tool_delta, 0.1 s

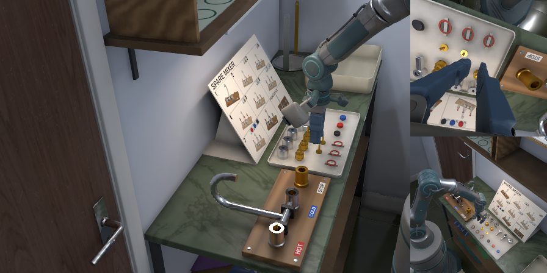R 277 840 1230, -1 100 -2, -40 -2 -92, 17. Base. Camera 924, -4 55 84, 100 8 0

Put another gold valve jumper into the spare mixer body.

R500466512501500500500 B500500500
